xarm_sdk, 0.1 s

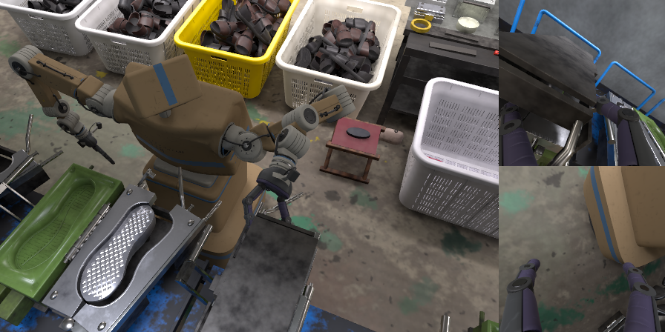R 81 -437 361, -12 30 -95, 35 91 24, 126, tips 0 -74 146, 0 74 147. L 430 430 922, 98 -1 -20, 11 -82 57, 99, tips 0 16 145, 0 -100 131. Camera 816 571 1694, -56 -23 -80, -39 92 0
right.set_servo_cartesian([81.3, -437.3, 361.3, 165.7, -12.4, 162.0])
right.set_gripper_position(850)
right.move_thumb(0.0, -74.4, 146.1)
right.move_index(0.0, 73.7, 146.7)
left.set_servo_cartesian([430.0, 430.0, 922.1, 109.8, -52.9, 73.4])
left.set_gripper_position(670)
left.move_thumb(0.0, 15.9, 145.4)
left.move_index(0.0, -100.2, 131.4)

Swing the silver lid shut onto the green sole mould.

right.set_servo_cartesian([81.3, -437.1, 361.4, 165.7, -12.3, 162.0])
left.set_servo_cartesian([429.4, 443.5, 921.6, 105.6, -49.3, 78.2])
left.set_gripper_position(668)
left.move_thumb(0.0, 4.2, 140.2)
left.move_index(0.0, -113.7, 117.7)
